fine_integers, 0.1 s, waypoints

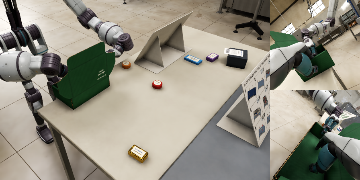R 620 -32 823, 12 0 -99, -2 100 0, 42, tips 21 15 153, 21 101 154, 8 54 91. L 607 122 848, 3 -55 -83, -3 83 -55, 0, tips 21 -47 151, 23 -79 155, 9 -56 79. Base. Camera 1503 -544 1618, -52 57 -63, 74 67 0
62034,-3206,82302,-348,30210,47,4193,2070,1514,15285,2062,10070,15431,833,5424,9094,60736,12155,84756,-533,29872,-9025,9,2102,-4733,15063,2313,-7948,15505,878,-5616,7861,0,0,0

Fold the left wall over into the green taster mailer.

62014,-3389,81594,-357,30266,-74,4339,2148,1393,15301,2202,10108,15512,834,5425,9108,60809,11764,84545,-524,31289,-2174,0,2657,-6673,14359,2813,-4848,14305,874,-5532,7953,1,50,-3
